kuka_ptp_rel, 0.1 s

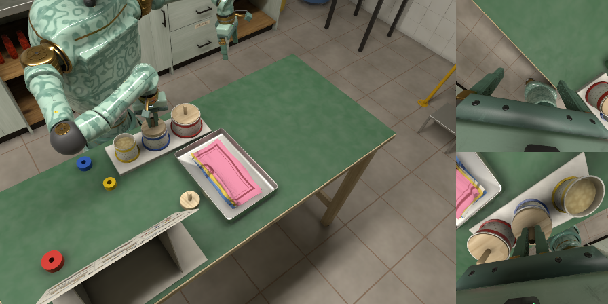R joints 96 37 -83 124 -129 118 -88, 392 -122 959, 0 0 -100, -69 -72 1, 13. L joints 82 67 -55 121 132 -131 -73, 450 330 1016, 18 3 -98, 17 -99 0, 110. Torso joints 275. Base. Camera 996 -743 1905, -26 54 -80, 87 49 5

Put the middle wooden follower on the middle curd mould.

R: PTP_REL {A1 -0.17, A2 0.04, A3 -0.13, A4 0.05, A5 -0.14, A6 -0.19, A7 0.10}
R: GRIP(6.6)
